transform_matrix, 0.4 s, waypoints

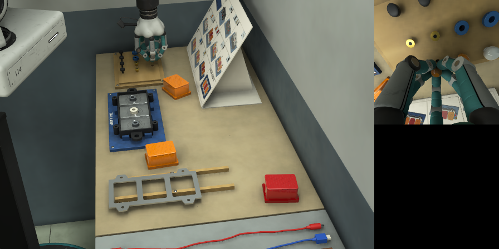R 270 593 54, 0 0 -100, 75 67 0, 14, tips 0 -15 146, 14 -4 146, 9 12 146, -9 12 146, -14 -5 146. Base. Camera 802 -985 901, -21 80 -57, 97 23 -3
matrix: -0.666 0.746 -0.002 0.270 0.746 0.666 0.000 0.593 0.001 -0.001 -1.000 0.054; gripper: 0.014; thumb: 0.000 -0.015 0.146; index: 0.014 -0.004 0.146; middle: 0.009 0.012 0.146; ring: -0.009 0.012 0.146; little: -0.014 -0.005 0.146
base: 0.000 0.000 0.000

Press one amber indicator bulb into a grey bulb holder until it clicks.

matrix: -0.598 0.802 0.002 0.281 0.802 0.598 0.003 0.524 0.001 0.003 -1.000 0.089; gripper: 0.000; thumb: 0.000 -0.004 0.139; index: -0.002 0.000 0.136; middle: -0.001 -0.002 0.136; ring: 0.001 -0.001 0.136; little: 0.001 0.000 0.136
